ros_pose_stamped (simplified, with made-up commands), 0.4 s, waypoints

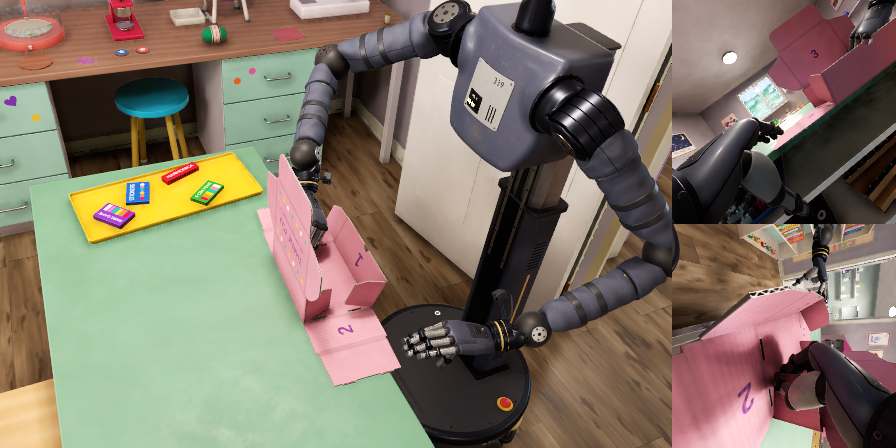R 515 -59 870, 60 21 -77, -34 94 0, 0, tips 22 47 120, 20 60 125, 4 52 122, -12 54 122, -28 56 109. L 376 297 844, 65 -19 -73, -70 19 -68, 96, tips 15 12 123, 21 -106 124, 4 -106 125, -12 -107 122, -28 -104 102. Base. Camera 941 919 1853, -36 -67 -64, -91 42 7
right_pose: {position: {x: 0.5146, y: -0.0585, z: 0.8698}, orientation: {x: -0.162, y: 0.928, z: 0.057, w: 0.331}}
right_gripper: {position: 0.0000}
right_thumb: {thumb_x: 0.0224, thumb_y: 0.0472, thumb_z: 0.1202}
right_index: {index_x: 0.0202, index_y: 0.0598, index_z: 0.1253}
right_middle: {middle_x: 0.0043, middle_y: 0.0523, middle_z: 0.1216}
right_ring: {ring_x: -0.0123, ring_y: 0.0540, ring_z: 0.1219}
right_little: {little_x: -0.0277, little_y: 0.0557, little_z: 0.1095}
left_pose: {position: {x: 0.3757, y: 0.2974, z: 0.8439}, orientation: {x: -0.561, y: 0.742, z: -0.296, w: 0.218}}
left_gripper: {position: 0.0960}
left_thumb: {thumb_x: 0.0153, thumb_y: 0.0122, thumb_z: 0.1225}
left_index: {index_x: 0.0211, index_y: -0.1055, index_z: 0.1241}
left_middle: {middle_x: 0.0042, middle_y: -0.1065, middle_z: 0.1252}
left_ring: {ring_x: -0.0124, ring_y: -0.1065, ring_z: 0.1219}
left_little: {little_x: -0.0282, little_y: -0.1039, little_z: 0.1023}
base: {forward: 0.0000, left: 0.0000, turn_left: 0.000}

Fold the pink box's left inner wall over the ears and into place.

right_pose: {position: {x: 0.5107, y: -0.0565, z: 0.8535}, orientation: {x: -0.170, y: 0.931, z: 0.057, w: 0.319}}
right_thumb: {thumb_x: 0.0210, thumb_y: 0.0765, thumb_z: 0.1015}
right_index: {index_x: 0.0195, index_y: 0.0355, index_z: 0.1140}
right_middle: {middle_x: 0.0045, middle_y: 0.0485, middle_z: 0.1198}
right_ring: {ring_x: -0.0123, ring_y: 0.0539, ring_z: 0.1218}
left_pose: {position: {x: 0.3762, y: 0.3021, z: 0.8417}, orientation: {x: -0.557, y: 0.743, z: -0.298, w: 0.222}}
left_thumb: {thumb_x: 0.0152, thumb_y: 0.0129, thumb_z: 0.1223}
left_middle: {middle_x: 0.0043, middle_y: -0.1066, middle_z: 0.1252}
left_ring: {ring_x: -0.0124, ring_y: -0.1062, ring_z: 0.1221}
left_little: {little_x: -0.0281, little_y: -0.1041, little_z: 0.1022}
